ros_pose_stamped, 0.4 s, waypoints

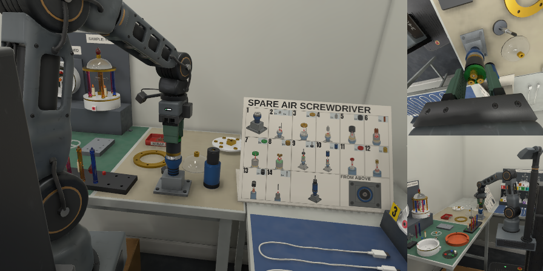R 372 -202 170, 0 0 -100, 98 -22 0, 41. Base. Camera -341 -247 447, 93 -5 -36, -4 -100 5
pose: {position: {x: 0.3725, y: -0.2021, z: 0.1701}, orientation: {x: 0.781, y: 0.624, z: -0.001, w: 0.000}}
gripper: {position: 0.0406}
base: {forward: 0.0000, left: 0.0000, turn_left: 0.000}

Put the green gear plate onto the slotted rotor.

pose: {position: {x: 0.3725, y: -0.2021, z: 0.1663}, orientation: {x: 0.781, y: 0.625, z: -0.001, w: 0.000}}
gripper: {position: 0.0536}
base: {forward: -0.0001, left: 0.0000, turn_left: 0.000}
